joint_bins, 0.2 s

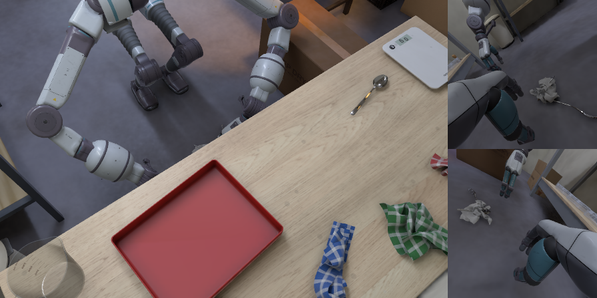R joints 100 58 -100 92 102 -19 -52, 675 -266 130, 0 1 -100, 42 91 1, 44, tips 21 26 153, 30 90 154, 6 90 154. L joints 83 45 -78 100 75 -41 -47, 604 78 137, 0 0 -100, -1 100 0, 86, tips 21 -5 153, 30 -111 154, 6 -111 155. Torso joints 18. Base. Camera 1401 -523 1790, -41 29 -87, 58 82 0

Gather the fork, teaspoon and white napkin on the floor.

128 128 128 128 129 128 127 95 128 128 128 128 128 128 128 128 128 125 119 127 122 121 130 132 184 128 128 128 128 128 128 128 128 128 128 128 128 128
